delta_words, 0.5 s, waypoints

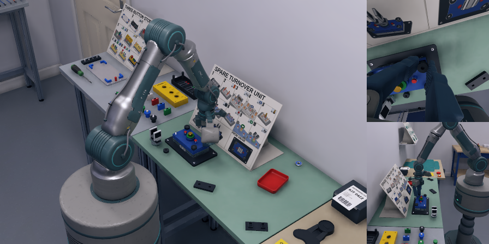R 66 1292 1652, -1 100 -1, 8 -1 -100, 22. Base. Camera 2218, -1 58 81, 100 2 0

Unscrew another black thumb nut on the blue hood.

R right 2 up 1 away 1 ccw 25 close 21 B500500500
